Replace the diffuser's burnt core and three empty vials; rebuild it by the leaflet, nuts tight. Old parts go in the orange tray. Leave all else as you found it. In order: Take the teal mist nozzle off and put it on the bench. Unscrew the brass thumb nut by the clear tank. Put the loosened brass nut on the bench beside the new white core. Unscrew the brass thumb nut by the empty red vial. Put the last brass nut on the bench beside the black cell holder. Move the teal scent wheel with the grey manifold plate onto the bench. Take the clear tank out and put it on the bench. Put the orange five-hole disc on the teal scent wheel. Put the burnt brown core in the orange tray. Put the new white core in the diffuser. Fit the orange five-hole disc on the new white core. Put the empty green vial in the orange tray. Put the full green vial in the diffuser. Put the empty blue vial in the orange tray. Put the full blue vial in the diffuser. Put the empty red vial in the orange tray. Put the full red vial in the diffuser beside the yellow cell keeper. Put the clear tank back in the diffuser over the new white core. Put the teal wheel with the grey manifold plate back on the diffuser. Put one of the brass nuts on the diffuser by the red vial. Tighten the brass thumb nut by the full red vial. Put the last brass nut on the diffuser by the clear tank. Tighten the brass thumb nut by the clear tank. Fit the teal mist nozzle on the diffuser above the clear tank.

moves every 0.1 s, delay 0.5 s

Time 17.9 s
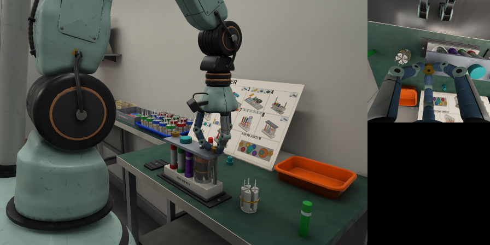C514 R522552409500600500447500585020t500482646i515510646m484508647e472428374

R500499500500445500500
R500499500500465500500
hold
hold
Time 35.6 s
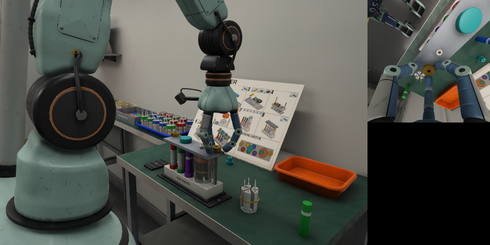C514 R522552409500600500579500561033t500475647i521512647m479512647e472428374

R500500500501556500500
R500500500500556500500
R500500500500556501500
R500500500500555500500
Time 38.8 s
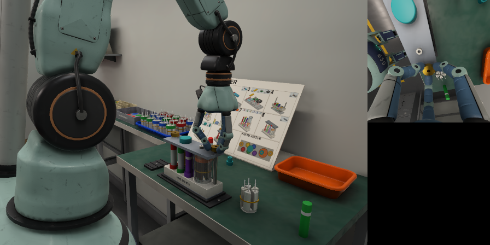C514 R522552409500600500599500514020t500482646i515509647m484508646e472428374

R500499500500444499500
R500499499500444500500
R500499499500444500500i488490492m514494493
R500499500500445500500
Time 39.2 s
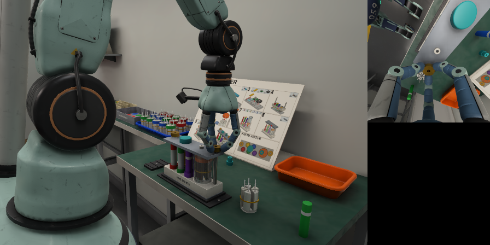C514 R522552409500600500556500583020t500482646i515509647m484508646e472428374

R500499500500445499500
R500499500500444499500
R500499500499445500500
R500499500499444500500
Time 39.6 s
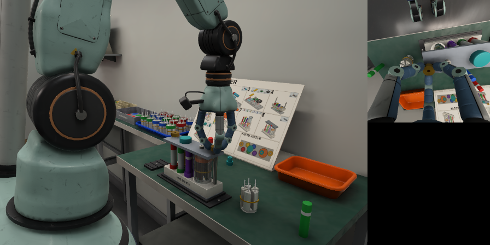C514 R522552409500600500476500597020t500482646i515509647m484509646e472427373

R500499500500444500500
R500499499501445499500
R500499499500448499500
R500499500500467500500
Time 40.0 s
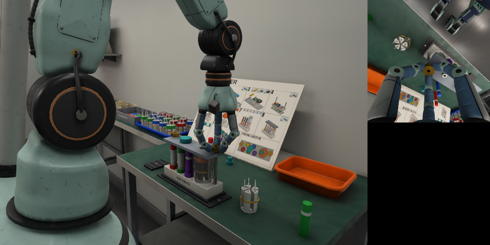C514 R522552409500600500412500548020t500482646i516509646m485509646e472428374

hold
R500499500500499500500
hold
hold
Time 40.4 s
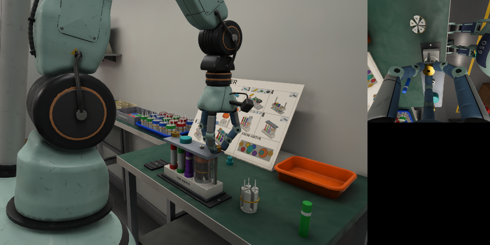C514 R522552409500600500405500468020t500482646i515509646m485509646e472427373

hold
hold
R500498499
hold
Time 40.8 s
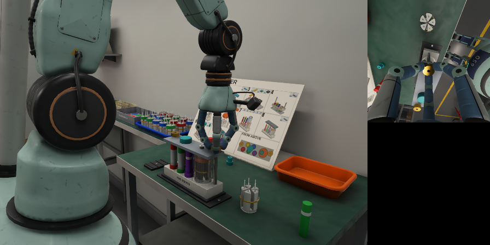C514 R522552409500600500409500459020t500482646i516509646m485509646e472427373

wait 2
R500498500500503500500t500505498i493495497m507497497
R500498500500509500500t500499500i499500500m501500500
R501499500500528500500t500498500i502501500m498501500
R501499500500547500500t500496500i503502500m496502500
R500499500500556500500t500496499i503502499m496501499
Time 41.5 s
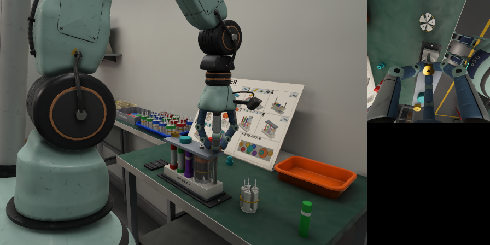C514 R522552409500600500409500459020t500482646i516509646m485509646e471427373

R499500500500558501500t500497500
R500500500500558501500i502502500m498501500
R500500500500558500500
R500500500500558500500
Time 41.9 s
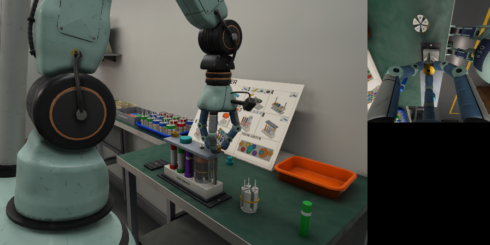C514 R522551409500600500400500498025t500479647i518510647m482511647e471427373

R500500500500558500500
R500500500500558500500
R500500500501557501500
R500500500501558501500
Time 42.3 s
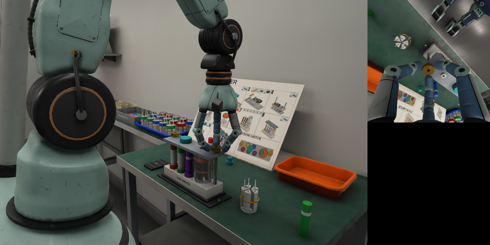C514 R522551409500600500435500576031t500476646i520512646m480512646e471427373

R500500500500558500500
R500500500500558500500
R500500500500558501500
R500500500500558501500
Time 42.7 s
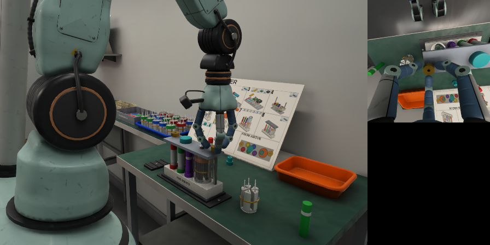C514 R522551409500600500516500599031t500476647i521512647m480512646e471427373

R500500500500557500500
R500500500500557500500
R500500500500558500500
R500500500500558500500
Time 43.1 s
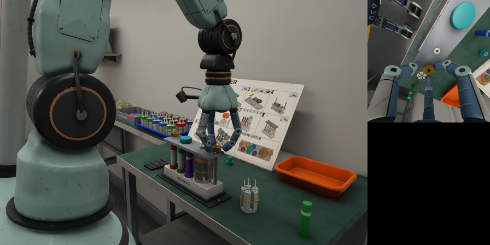C514 R522551408500600500586500551031t500476647i521512647m480512646e471427373

R500500500501558500500
R500500500501558500500
R500500500500558500500
R500500500500558501500
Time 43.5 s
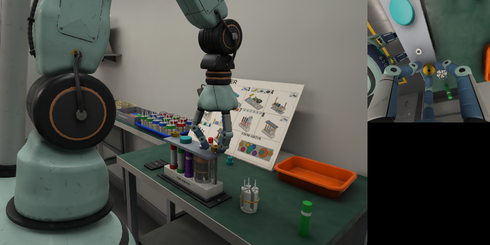C514 R522551408500600500595500467031t500476647i521512647m480512646e471427373

R500500500500557501500
R500500500500558500500
R500500500500554500500
R500500500500534500500
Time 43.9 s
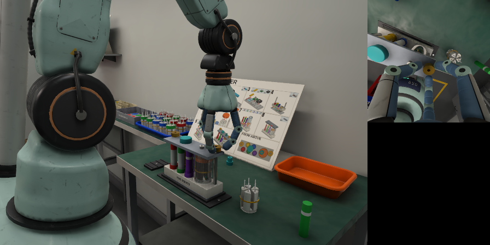C514 R522551408500600500535500406031t500476647i521512647m480512646e471427373

hold
hold
hold
R500500500500500500500
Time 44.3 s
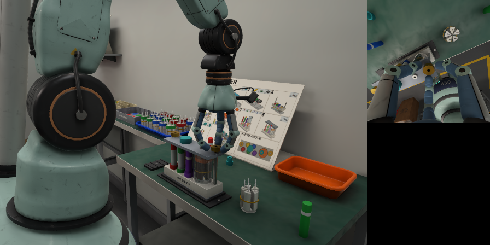C514 R522551409500600500453500412031t500476647i521512647m480512646e471427373

Rt500505500i496497500m504498500
R500501500500497500500
R500502500500491500500t500505500i496497500m504498500
R500501500500473500500t500505500i495498500m504497500
R499500500500455500500t500501500i499500500m500499500
R499500500500446500500t500504498i494496497m506497497
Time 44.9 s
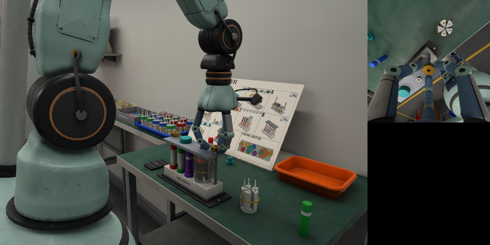C514 R522551409500600500444500417031t500476647i521512647m480512646e471427373

R500501499500445499500t500508496i490493494m511495494
R500501500500445499500t500511495i486490492m514494493
R500500500500445500500t500511495i488490493
R500500500500444500500
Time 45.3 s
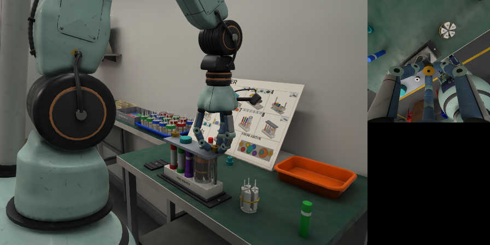C514 R522552409500600500470500405023t500481647i517510647m483510647e471427373

R500500500500444500500
R500499500500445500500
R500500500500445499500
R500500500500445499500
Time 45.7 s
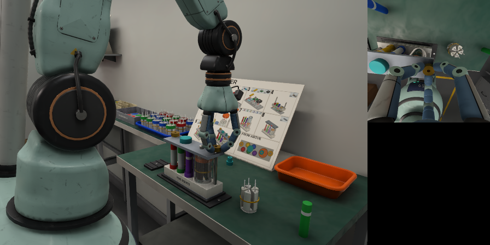C514 R522552409500600500550500413020t500482646i515510646m484508646e472427373

R500500500499445500500
R500500500499444500500
R500500500500444500500i488489493m513496494
R500500500500445500500
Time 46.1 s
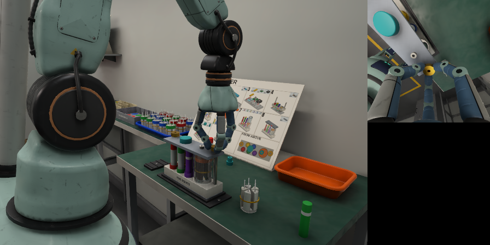C514 R522552409500600500598500479020t500482646i515510646m484508646e471427373

R500500500500445500500
R500500500500445500500
R500500500500445499500
R499500500500445499500
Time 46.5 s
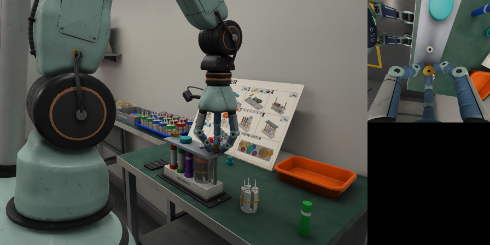C514 R522552408500600500581500558020t500482646i515510646m484509646e472427373

R499500500500444500500
R500500500500445500500
R500500500500445500500
R500500500500445499500
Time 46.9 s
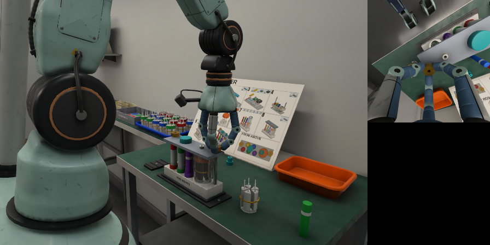C514 R522552408500600500512500599020t500482646i516509646m485509646e472427373

R500500500500444499500
R499500500500444499500
R500500500500449500500m511494495
R500500499500468500500
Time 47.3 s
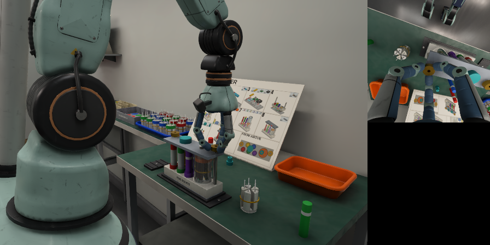C514 R522552409500600500435500576020t500482646i516509646m485509646e472427373

R500500499500489500500
hold
hold
R500500500
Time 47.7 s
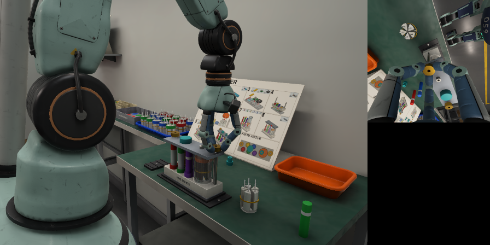C514 R522552409500600500400500503020t500482646i516509646m485510646e472427373

R500499500
R500497500
R500496500
R500497500
R500498500
hold
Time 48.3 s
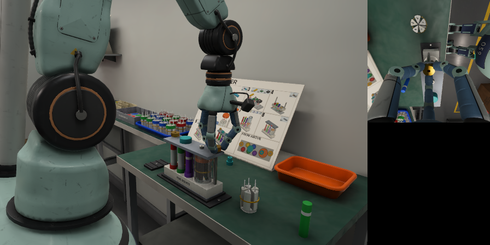C514 R522552409500600500401500484020t500482646i516509646m485509646e471427373

hold
hold
R502491497500505500500
R504485492500514500500
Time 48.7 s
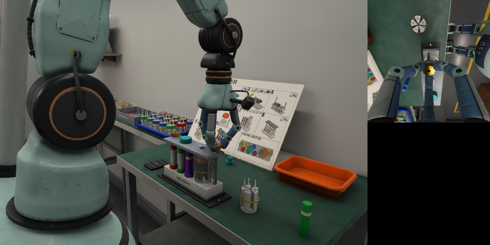C514 R522550408500600500401500485020t500482646i516509646m485509646e471427373

R509495484500529500500
R513510478500543500500
R516519475499550500500
R516521473499552500500
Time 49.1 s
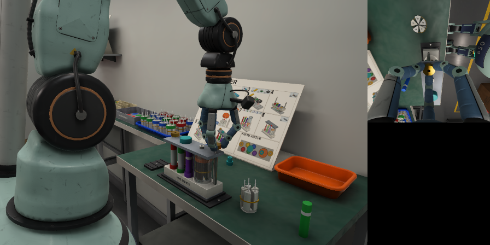C514 R522549408500600500401500487020t500482646i516509646m485509646e470427372

R515522473500552500500
R514522473500551500500
R515521473499550500500
R515521473499551500500
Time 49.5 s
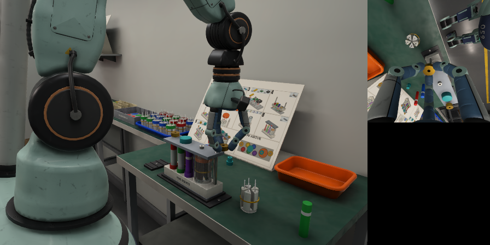C514 R527551400500600500410500544020t500482646i516509646m485509646e471427373

R515522473499552500500
R515522473500551499500
R515522473500551499500
R514523475499548500500
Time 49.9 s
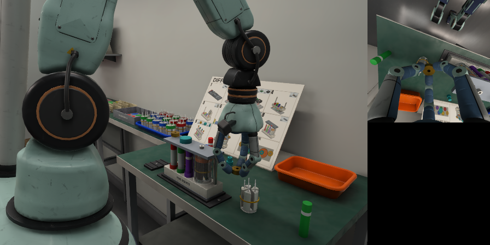C514 R534561388499600500466499594020t500482646i516509646m485509646e481430375

R509528483499533500500
R504531492499515499500
R501524498500505499500
R500514500
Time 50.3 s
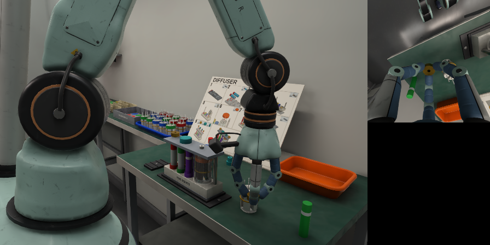C514 R541570376500600501542499591020t500482646i516509646m485509646e494434374

R500506500500500500500
hold
Ri487490492m510494495
hold
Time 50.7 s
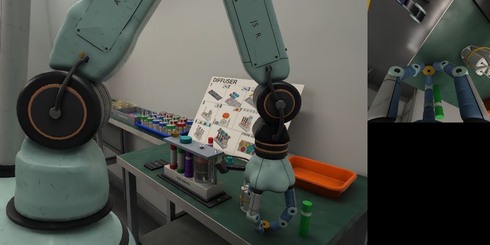C514 R543582372500600500568500573020t500482646i516509646m485509646e506441374

hold
hold
R500501500
hold
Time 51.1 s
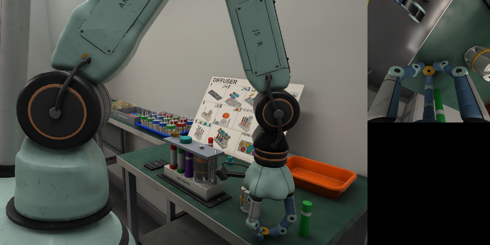C514 R543584372500600500569500573020t500482646i516509646m485509646e508442374

hold
Rt500508497i490493495m507496497
Rt500503499i497497499m503499499
Rt500499500i501500500m499501500
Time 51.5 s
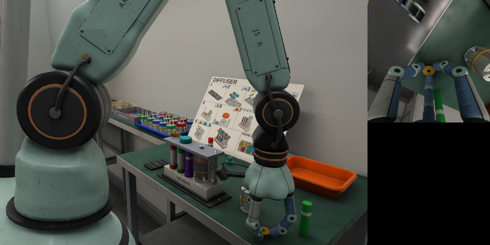C514 R543584372500600500568500573020t500482646i516509646m485509646e508442375

Rt500497500i503501500m497502500
Rt500496500i503502500m497502500
hold
Rt500498500
Ri501501500
R500498500
R500490500i501500500
R499479501500501500500t500499500i501500500m499500500
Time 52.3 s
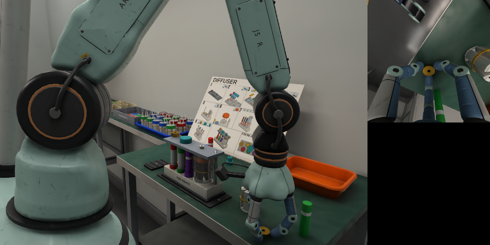C514 R543584372500600500568500573027t500479646i519510646m482511646e508442375

R496465507500507500500
R491455514500515500500i500501500
R483455525500528500500i500501500m499501500
R476460534500539500500
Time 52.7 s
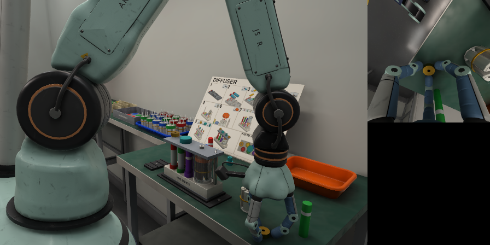C514 R543582372500600500569500573029t500477646i520511646m481511646e506441374

R472465539501546501500
R471468542501548501500
R470472543501549501500
R470475543502549501500
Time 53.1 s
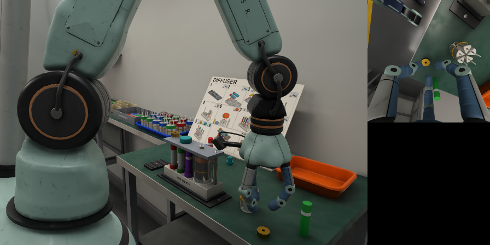C514 R539565378501600500584500555031t500476646i520512646m480511646e488432374

R469479545502549501500
R468483546501549502500
R468489547501549502500
R466493548502549501500
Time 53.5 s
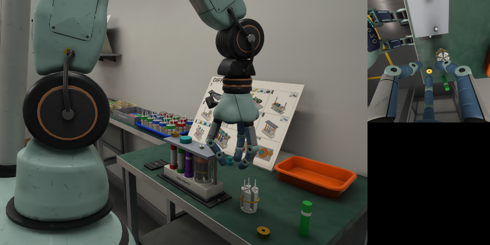C514 R527550395501600499599499487031t500476646i520512647m480512646e469427371

R466497549502548501500
R466500549501548502500
R469505544501544502500
R473509537501536501500
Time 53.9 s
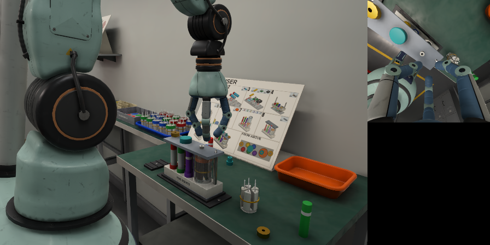C514 R513543414501600499565499424031t500476646i520512647m480512646e464426367

R484514522501522501500
R494517509
R499512501
hold
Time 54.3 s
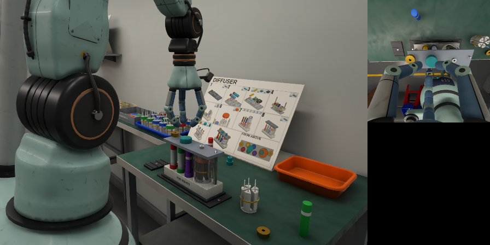C514 R499542434501600499500499400031t500476646i520512647m480512646e469427372

hold
hold
R501505501
R502509502
